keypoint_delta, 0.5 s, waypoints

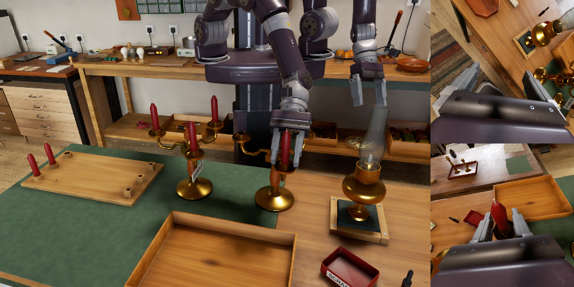R 144 409 635, -26 56 -78, -95 -1 31, 42. L 461 398 920, 1 83 -55, -90 -24 -38, 94. Base. Camera 633, -3 49 87, 100 5 0

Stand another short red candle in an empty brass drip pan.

R510493545499504503499503503 L500500500500501500500500500 B500500500
